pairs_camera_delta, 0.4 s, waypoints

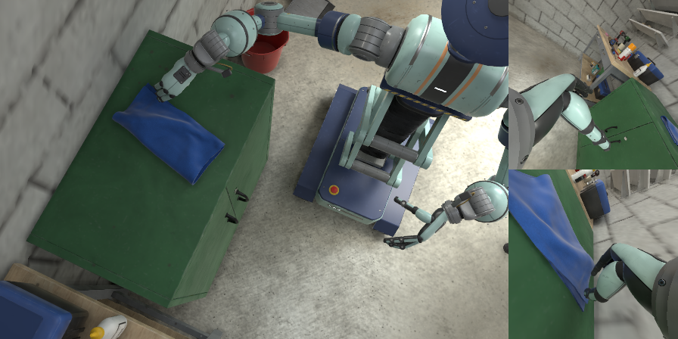R -263 -227 1196, -58 8 81, -52 73 -45, 17, tips 15 24 124, 15 69 125, 6 43 74, -10 40 66. L 387 142 1133, -88 -21 44, 26 -96 7, 96, tips 15 12 123, 21 -106 124, 4 -106 125, -13 -107 122. Camera 2058, -1 -27 -96

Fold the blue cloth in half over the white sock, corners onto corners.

R: position x=-68 y=-35 z=+27 rotation rx=-0.5 ry=-3.5 rz=-9.7 grip=+2 thumb thumb_x=+0 thumb_y=-1 thumb_z=+0 index index_x=-1 index_y=+2 index_z=+0 middle middle_x=+0 middle_y=+0 middle_z=+0 ring ring_x=+0 ring_y=+0 ring_z=+0 | L: position x=+0 y=+0 z=+0 rotation rx=-0.1 ry=-0.1 rz=+0.0
